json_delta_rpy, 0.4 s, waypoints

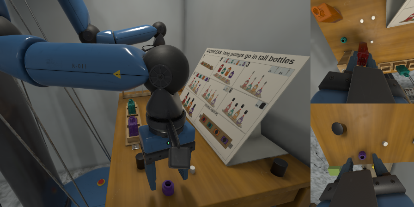R 394 -339 46, 0 0 -100, 99 12 0, 61. L 507 225 130, 1 0 -100, -37 -93 -1, 29. Base. Camera 341 -562 315, 14 91 -40, 98 -18 -5

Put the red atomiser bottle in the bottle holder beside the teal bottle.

{"right": {"position": {"x": -0.3, "y": -0.1, "z": 0.3}}, "left": {"position": {"x": -59.8, "y": -34.7, "z": 21.3}, "rotation": {"roll": -0.3, "pitch": 0.5, "yaw": 37.9}, "grip": 0.00}, "base": {"forward": 0.1, "left": -0.2, "turn_left": 0.0}}
